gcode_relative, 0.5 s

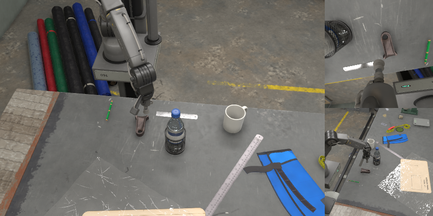R 470 204 118, 0 0 -100, 0 -100 0, 40. Base. Camera 1271 387 1104, -64 -9 -76, -13 99 -2

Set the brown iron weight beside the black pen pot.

G91 G1 X-16.3 Y-29.1 Z-58.1
